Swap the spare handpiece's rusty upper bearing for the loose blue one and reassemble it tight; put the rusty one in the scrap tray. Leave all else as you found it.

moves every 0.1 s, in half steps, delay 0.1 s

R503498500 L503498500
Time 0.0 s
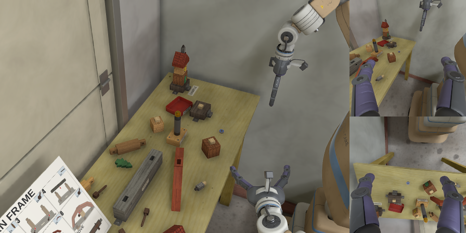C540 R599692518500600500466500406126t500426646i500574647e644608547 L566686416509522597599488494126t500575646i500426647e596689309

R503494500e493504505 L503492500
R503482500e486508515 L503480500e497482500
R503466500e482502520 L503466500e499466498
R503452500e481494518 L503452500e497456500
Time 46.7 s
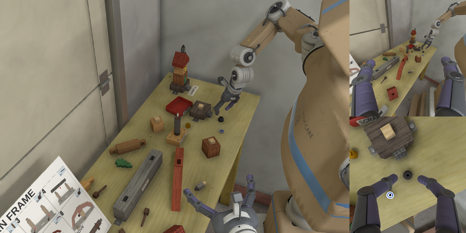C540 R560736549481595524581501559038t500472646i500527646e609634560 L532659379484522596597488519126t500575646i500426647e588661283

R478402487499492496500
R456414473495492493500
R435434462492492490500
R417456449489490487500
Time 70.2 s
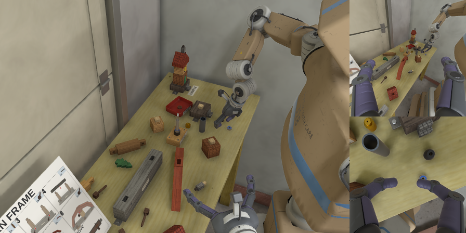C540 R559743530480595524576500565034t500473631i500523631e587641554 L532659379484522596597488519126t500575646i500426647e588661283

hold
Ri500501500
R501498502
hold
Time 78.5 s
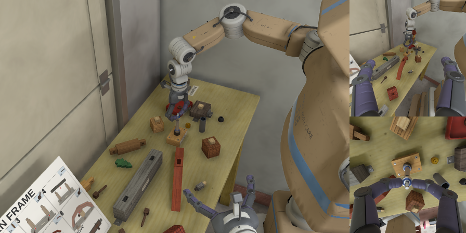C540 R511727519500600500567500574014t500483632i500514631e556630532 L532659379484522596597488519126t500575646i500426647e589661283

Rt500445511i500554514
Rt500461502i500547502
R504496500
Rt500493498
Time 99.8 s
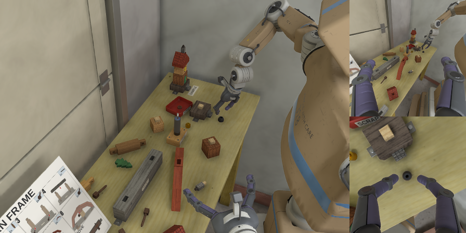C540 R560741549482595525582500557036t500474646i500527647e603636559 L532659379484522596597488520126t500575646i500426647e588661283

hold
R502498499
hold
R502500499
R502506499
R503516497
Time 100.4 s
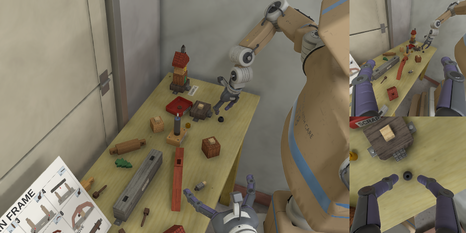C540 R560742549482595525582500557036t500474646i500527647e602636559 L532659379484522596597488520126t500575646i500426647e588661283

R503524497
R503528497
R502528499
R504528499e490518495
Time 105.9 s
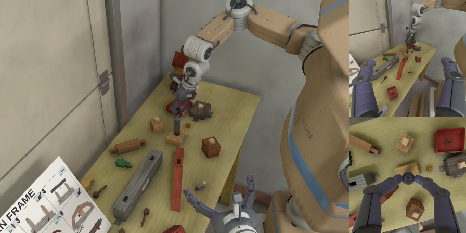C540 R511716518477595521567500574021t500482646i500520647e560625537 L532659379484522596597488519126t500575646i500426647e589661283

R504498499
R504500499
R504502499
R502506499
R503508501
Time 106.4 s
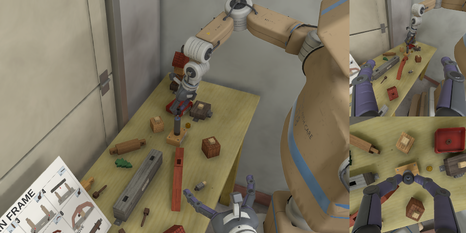C540 R511717518477595521567500574021t500482646i500520647e560626537 L532659379484522596597488519126t500575646i500426647e589661283

R503508501
R503508501
R503508501
R503506501
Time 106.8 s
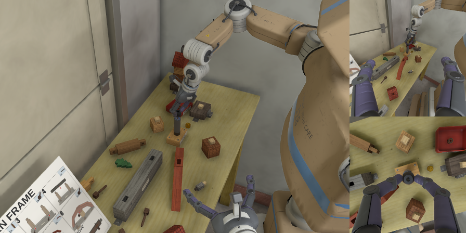C540 R511719518477595521567500574021t500482646i500520647e560627536 L531659379484522596597488519126t500575646i500426647e589661283

R502506499
R502508499
R504508500
R504508500
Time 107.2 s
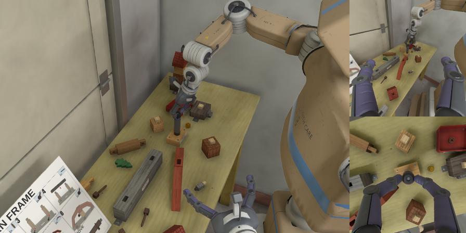C540 R511721518477595521567500574021t500482646i500520647e559628536 L532659379484522596597488519126t500575646i500426647e589661283

R503508501
R502508499
R502508499
R503506501
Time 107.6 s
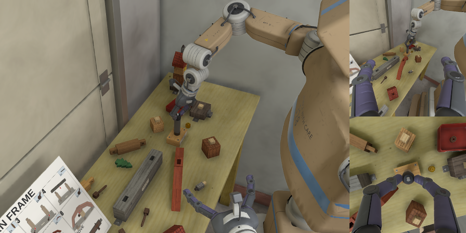C540 R511723518477595521567500574021t500482646i500520647e559629536 L531659379484522596597488520126t500575646i500426647e589661283

hold
Rt500506498i500491497
Rt500507497i500489496
Rt500508497i500487496
Rt500504499i500494498
Rt500500501i500500501
Rt500498500i500503500
Rt500496500i500504500
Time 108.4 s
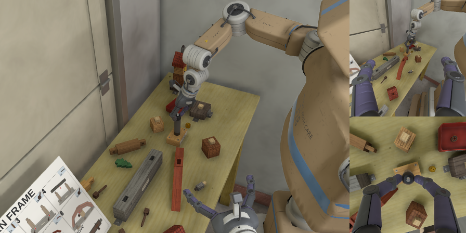C540 R511724518477595521567500574023t500481646i500521647e559630536 L532659379484522596597488519126t500575646i500426647e589661283

Ri500504500
Rt500497500i500502500
R502496499t500498500
hold
R502490499t500498500i500501500
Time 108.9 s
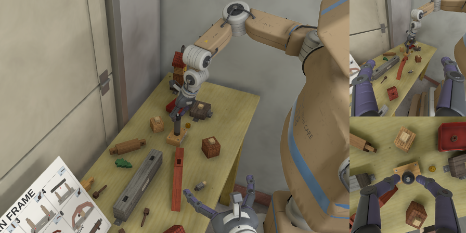C540 R511724518477595521567500574031t500477646i500524647e559630536 L532659379484522596597488519126t500575646i500426647e589661283

R503480501t500498500
R504462505
R509444512498502501500
R522446532496510506500
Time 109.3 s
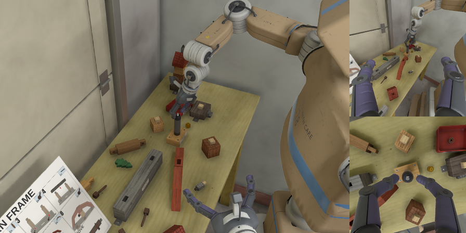C540 R512717519477595521568501574033t500475646i500525647e561626538 L531659379484522596597488519126t500575646i500426647e589661283

R541468564491520512500
R551496581488528515500
R550522578488530513500e580518556
R536550557493530505500e535522526
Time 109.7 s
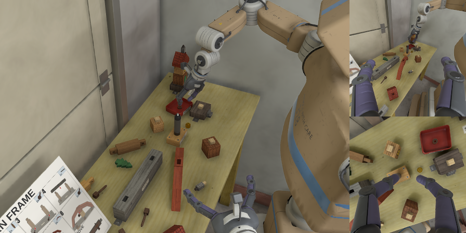C540 R520715533471594518579512560033t500475646i500525647e578626551 L532659379484522596597488519126t500575646i500426647e589661283

R521578533502530493500
R509594514508528486500
R501590502510524486500
R501570497507518489500
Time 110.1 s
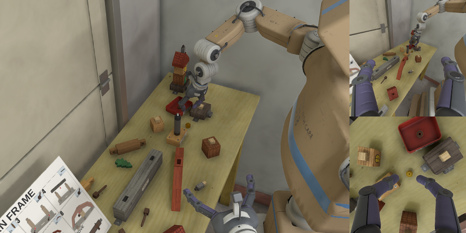C540 R523732538481595525589506545034t500475646i500525647e573632548 L531659379483522596597488520126t500575646i500426647e588661283

R503546497504512492500
R504524499
R503508501500502500500
hold
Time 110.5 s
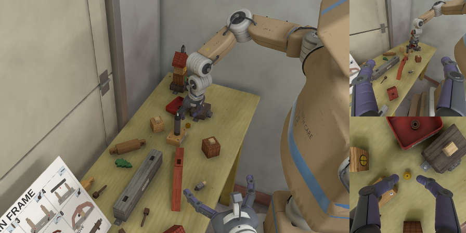C540 R523741538488595528592500538034t500475646i500525647e565639541 L532659379484522596597488519126t500575646i500426647e589661283

R502496499
hold
R500498500497500497500
R501504502487500494500
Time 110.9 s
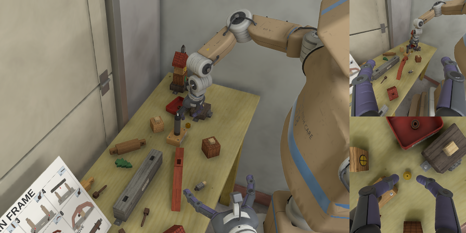C540 R523741538488595528592500538034t500475646i500525647e565639541 L532659379484522596597488519126t500575646i500426647e589661283

R501508504478500491500
R501512504470500488500
R499516503468500488500
R499518503472500489500
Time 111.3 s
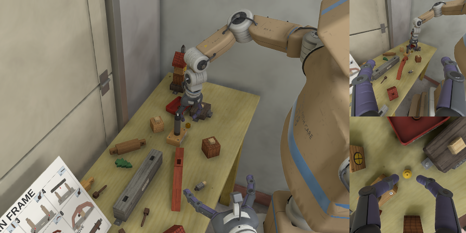C540 R523744538497600509593500538034t500475646i500525647e566640542 L532659379484522596597488520126t500575646i500426647e589661283

R501520502482500492500
R502524499490500497500
R502526499
R503522501
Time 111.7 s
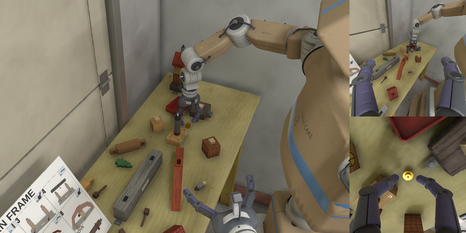C540 R523750538501600500593500538034t500475646i500525647e565644540 L531659379484522596597488520126t500575646i500426647e589661283

R503514501
R504506500
hold
hold
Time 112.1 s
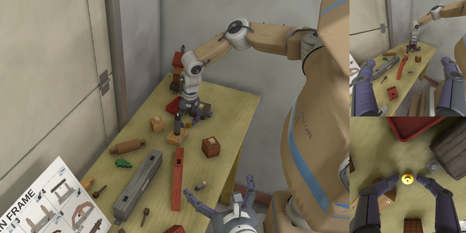C540 R523752538500600500593500538033t500475646i500525647e565646539 L532659379484522596597488519126t500575646i500426647e589661283

Rt500505500i500494500
hold
Rt500505500i500494500
Rt500505500i500494500
Rt500505500i500494500
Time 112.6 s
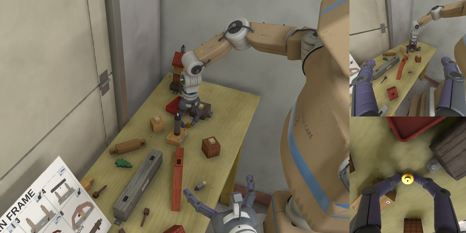C540 R523752538500600500593500538021t500481646i500519647e565646539 L532659379484522596597488519126t500575646i500426647e589661283

Rt500501500i500498499
Rt500505498i500490496
Rt500511495i500482492
Rt500515494i500477490
Rt500515494
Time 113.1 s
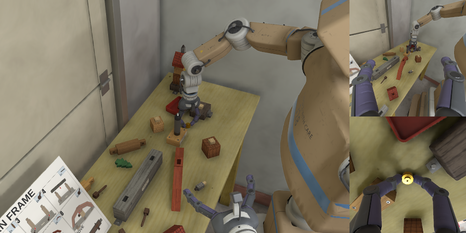C540 R523752538500600500593500538018t500482646i500516646e565646539 L531659379484522596597488519126t500575646i500426647e589661283

hold
hold
R502486499503492503500
R502474499506484504500
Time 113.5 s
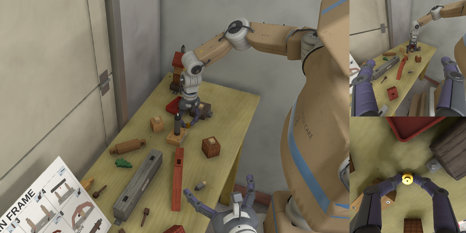C540 R523751538500600501592500540017t500482646i500516646e565645539 L531659379484522596597488519126t500575646i500426647e589661283

R504458499508474505500
R503448497511468507500
R504446499511466507500
R504446499511466507500
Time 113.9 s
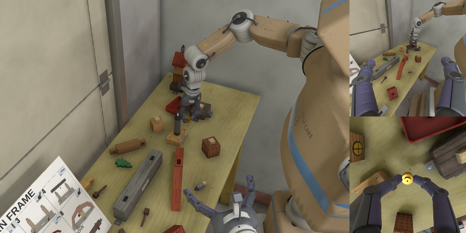C540 R523742538494600507581501558017t500482646i500516646e568638544 L532659379484522596597488519126t500575646i500426647e589661283

R504446499512466509500e514462516
R502446499512464509500
R504444499511464507500
R504444499511466507500
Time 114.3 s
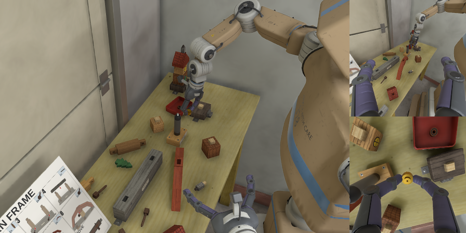C540 R523731538485598513563499577017t500482646i500516646e573630548 L531659379484522596597488519126t500575646i500426647e588661283

R502446499511466507500
R501448497512466509500
R500452496514464508500
R499456492513464506500
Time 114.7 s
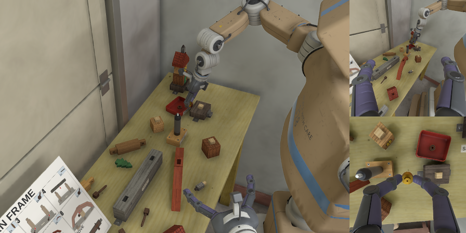C540 R523721537477596516545496589017t500482646i500516646e577626551 L532659379484522596597488519126t500575646i500426647e588661283

R495462487510466503500
R491468482506466500500
R489476481502466493500
R485480478497466486500
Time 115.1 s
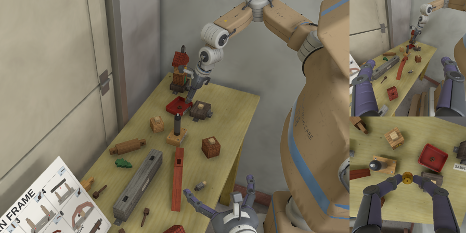C540 R521714534472595515517490598017t500482646i500516646e579623551 L532659379484522596597488519126t500575646i500426647e588661283

R484486474496468482500
R481488471495468481500
R480492469497468480500
R479496467498468482500
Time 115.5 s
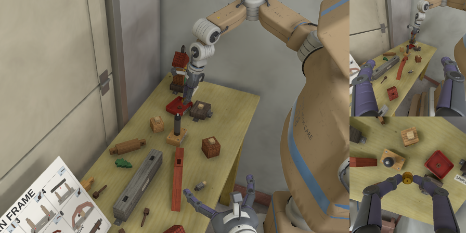C540 R517712529482598507496492600017t500482646i500516646e574621548 L531659379484522596597488520126t500575646i500426647e588661283

R479498465496468482500e445488454
R479498465496468482500
R480502469496468482500
R484508474496472484500
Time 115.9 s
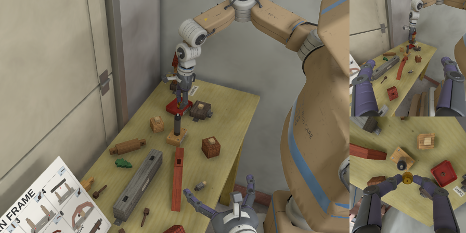C540 R513712522494600502471497596017t500482646i500516646e564618539 L532659379484522596597488520126t500575646i500426647e589661283

R489514483498482490500
R497518492
R501512497
hold
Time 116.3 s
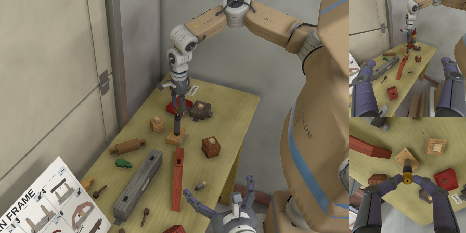C540 R510716518500600500461500592017t500482646i500516646e557620532 L531659379484522596597488520126t500575646i500426647e589661283

hold
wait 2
R503498501
R505500502
R505504502
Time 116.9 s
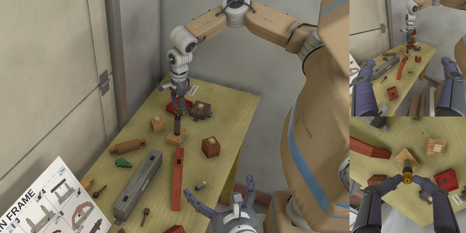C540 R511716518500600500461500592017t500482646i500516646e557621532 L531659379484522596597488519126t500575646i500426647e589661283

R503506501
R503506501
R502506499
R502506499
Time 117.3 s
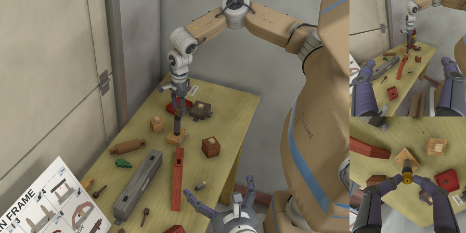C540 R511718519500600500461500592017t500482646i500516646e557622532 L531659379484522596597488519126t500575646i500426647e589661283

R502506499t500516493i500479491
hold
hold
R503498501
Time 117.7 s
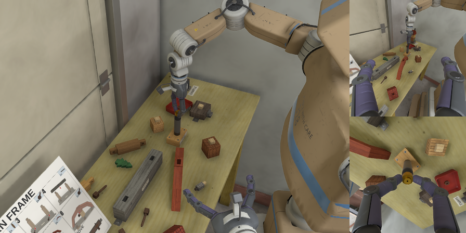C540 R511719518500600500461500592017t500483645i500516646e556622532 L532659379484522596597488519126t500575646i500426647e589661283

hold
R503498501500502500500
R503498501500512500500
R503498501501528502500
R503498501501562502500
R503498501500594500500
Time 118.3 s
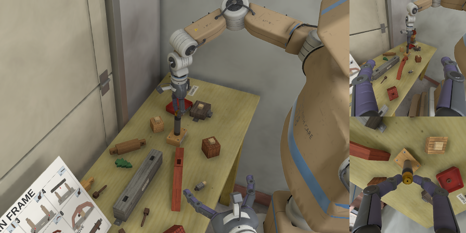C540 R511719518500600501476499597017t500483645i500516646e557623533 L532659379484522596597488519126t500575646i500426647e589661283

R503498501498608501500
R503498501500612500500
R503498501500614500500
R502498499500614500500
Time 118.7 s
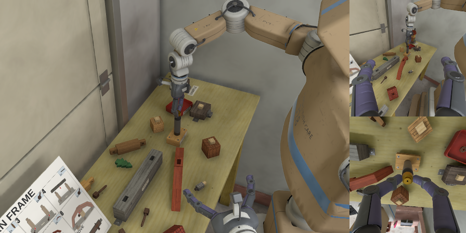C540 R511719519500600500551500586017t500483645i500516646e557627534 L532659379484522596597488519126t500575646i500426647e589661283

R503498501500614500500e495502498
R502498499500612500500
R502498499500614500500e496500495
R503498501500612500500
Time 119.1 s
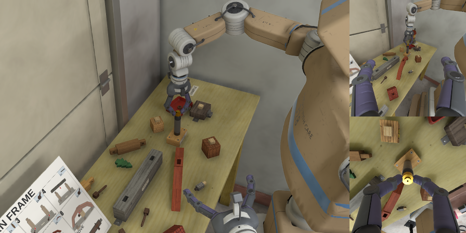C540 R511719519500600500598500521017t500483645i500516646e557628534 L532659379484522596597488519126t500575646i500426647e589661283

R502498499500614500500e498500494
R502498499500612500500e494496496
R500498500500614500500e495496493
R501498502500614500500e498498494
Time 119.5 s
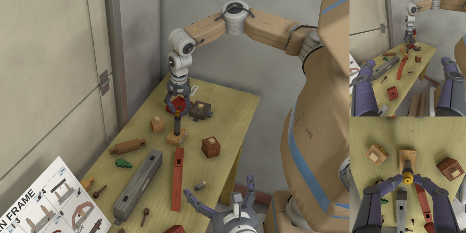C540 R511719518501600500582499442017t500483645i500517646e557628533 L532659379484522596597488519126t500575646i500426647e589661283

R503498501501612502500
R502498499502612499500e494502496
R501498502500612500500
R501498502500612500500e495498498
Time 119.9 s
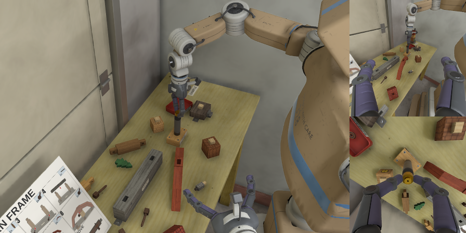C540 R511719518501600500514500401017t500483645i500517646e557628534 L532659379484522596597488520126t500575646i500426647e588661283

R501498502500614500500
R501498502500612500500e495498498
R501498502501614502500
R501498502501614502500e500498500
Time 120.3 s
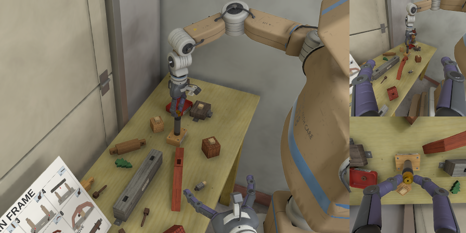C540 R511719518501600499437500422017t500483645i500517646e557628534 L532659379484522596597488519126t500575646i500426647e589661283

R501498502500614500500
R501498502500614500500e497502497
R501498502500616500500e497498497
R501498502500614500500
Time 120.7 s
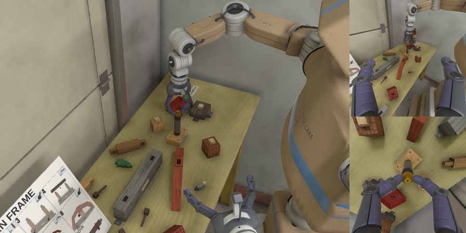C540 R511719518500600500400500493017t500483645i500516646e557628534 L532659379484522596597488519126t500575646i500426647e589661283

R503498501500614500500
R503498501501606502500t500511496i500484494
R503498501501566502500t500504499i500494498
R503496501500518500500t500499500i500501500
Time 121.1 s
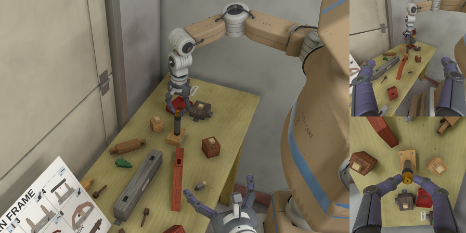C540 R511719518500600500424500564017t500482646i500516646e558631535 L531659379484522596597488519126t500575646i500426647e589661283

R502496499500488500500t500497500i500503500
R502496499500470500500t500496500i500504500
R504496500500436500500e496484495
R504498500500404500500t500499500i500504500
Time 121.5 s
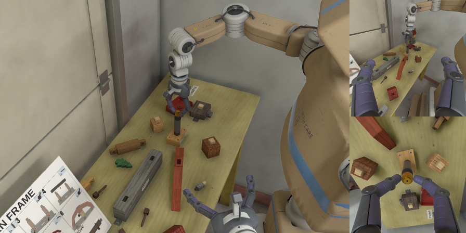C540 R511719518500600500416500554025t500478646i500520647e558630534 L531659379484522596597488520126t500575646i500426647e589661283

R504498499500388500500
R503498501500388500500t500499500
R503496501500386500500
R503496501500384500500e492478490
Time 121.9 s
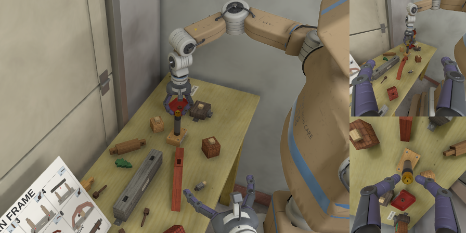C540 R511719518500600500402500478029t500477646i500523647e557627534 L531659379484522596597488519126t500575646i500426647e589661283

R502498499500384500500
R502496499500384500500
R504498500500388500500
R502496499500384500500e495496491
